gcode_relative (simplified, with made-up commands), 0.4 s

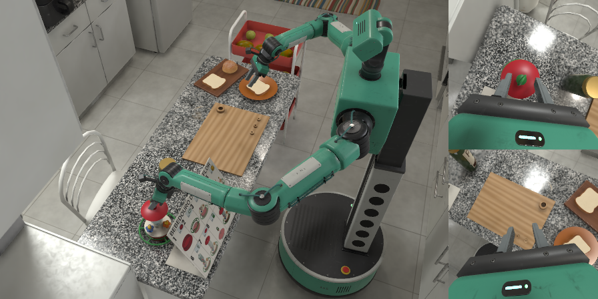R 560 -244 273, 44 25 -87, 50 -87 0, 40. L 771 490 211, 45 6 -89, 12 -99 0, 50. Base. Camera 212 1365 1647, 19 -63 -75, -96 -27 -1

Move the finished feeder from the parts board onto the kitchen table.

T2 G91 G1 X-33.1 Y-46.1 Z41.0 A0.1 B-1.6 C-4.1 S50.2
